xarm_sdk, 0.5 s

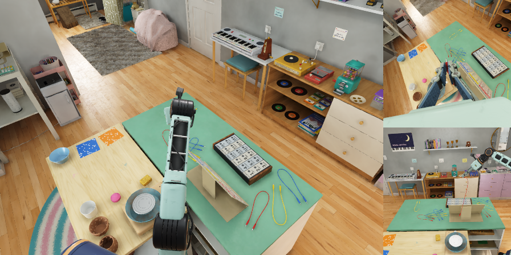R 599 -16 654, 68 15 -71, 21 -98 -1, 8. Base. Camera -197 -97 1342, 73 1 -68, -4 -100 -6
arm.set_servo_cartesian([598.7, -15.8, 653.7, -179.5, -44.5, 12.0])
arm.set_gripper_position(47)
base.move(0.0, 0.0, 0.0)

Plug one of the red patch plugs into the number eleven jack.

arm.set_servo_cartesian([596.6, -16.7, 654.7, -179.8, -45.0, 12.2])
arm.set_gripper_position(1)
base.move(-77.7, -67.1, 10.2)
